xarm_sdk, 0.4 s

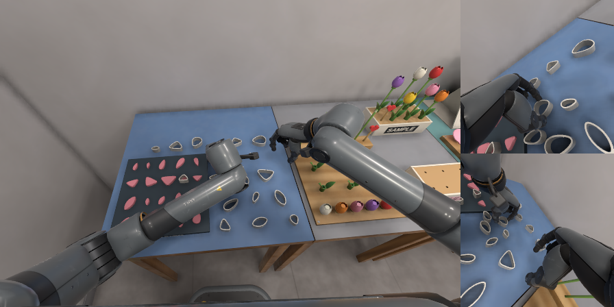R 516 -180 113, -1 1 -100, 84 54 0, 30, tips 17 14 123, 26 78 125, 6 44 75, -13 40 66. L 538 17 23, 0 0 -100, -97 -26 0, 16, tips 17 -24 123, 26 -69 125, 6 -44 73, -13 -40 65. Base. Head -2 52. Camera 125 -2 617, 61 -2 -79, -3 -100 0
right.set_servo_cartesian([516.5, -180.4, 113.3, -179.7, -0.7, 122.8])
right.set_gripper_position(264)
right.move_thumb(16.9, 14.5, 123.3)
right.move_index(26.4, 78.1, 124.9)
right.move_middle(5.6, 43.5, 74.8)
right.move_ring(-13.1, 40.4, 66.4)
left.set_servo_cartesian([538.1, 17.4, 23.2, -179.8, 0.1, -75.0])
left.set_gripper_position(145)
left.move_thumb(16.6, -23.7, 123.2)
left.move_index(25.6, -69.3, 124.5)
left.move_middle(5.6, -43.9, 72.6)
left.move_ring(-13.1, -40.1, 64.6)
base.move(0.0, 0.0, 0.0)
head.move(-1.7, 52.1)

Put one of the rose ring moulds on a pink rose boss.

right.set_servo_cartesian([516.4, -180.4, 113.3, -179.8, -0.8, 122.7])
right.move_thumb(17.0, 14.2, 123.3)
right.move_index(26.1, 78.3, 124.9)
right.move_middle(5.6, 43.5, 74.9)
right.move_ring(-13.2, 40.4, 66.5)
left.set_servo_cartesian([536.9, 18.4, 52.9, -179.8, 0.1, -75.5])
left.set_gripper_position(12)
left.move_thumb(17.6, -30.5, 122.3)
left.move_index(25.6, -64.2, 123.2)
left.move_middle(5.6, -43.9, 68.7)
left.move_ring(-13.2, -40.1, 60.8)
head.move(-1.9, 52.0)
